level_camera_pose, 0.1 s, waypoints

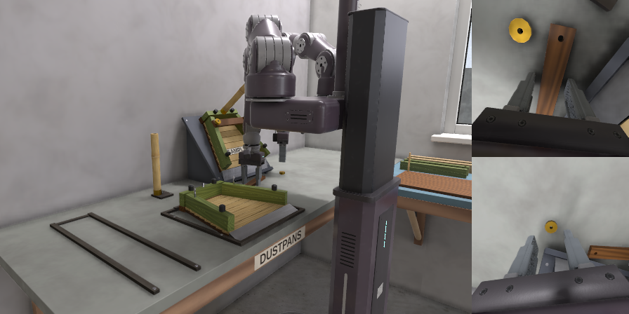R 212 313 1481, 0 100 0, -18 -1 -98, 44. L 62 372 1299, 0 100 0, -91 0 42, 49. Base. Camera 388, 0 20 98, 100 0 0
R553578620500600500482499402044 L515593575500600500409500542049 B500500500

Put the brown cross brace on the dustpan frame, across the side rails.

R553578620500600499481499402044 L515593575500600500409500542009
